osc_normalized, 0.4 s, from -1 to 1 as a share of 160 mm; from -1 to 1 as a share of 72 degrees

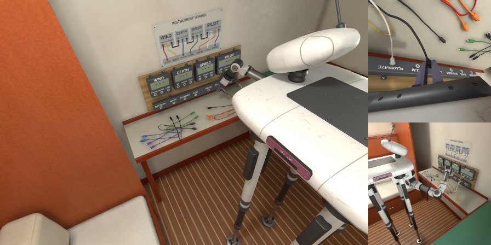R 763 -91 941, 40 29 -87, -59 81 0, 12. Base. Camera -188 524 1705, 69 -24 -68, -42 -90 -11

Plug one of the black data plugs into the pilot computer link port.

[0.228, -0.464, 0.253, 0.002, -0.003, -0.380, 1.00, 0.000, 0.000, 0.000]
